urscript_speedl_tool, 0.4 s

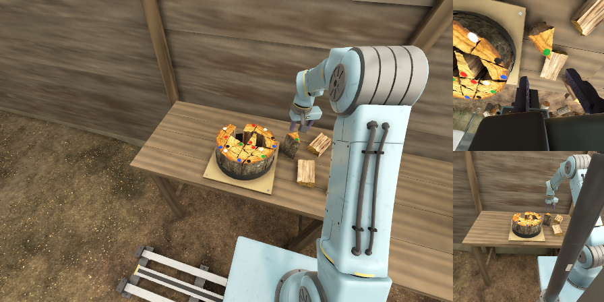R 262 532 534, 0 100 0, 99 0 10, 55. Base. Camera 733, 0 79 62, 100 0 0

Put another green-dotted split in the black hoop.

speedl(in_tool([0.048, 0.025, 0.086, 0.00, 0.00, -0.09]), a=5)
rq_move(61)
set_base([0.000, 0.000, 0.000])
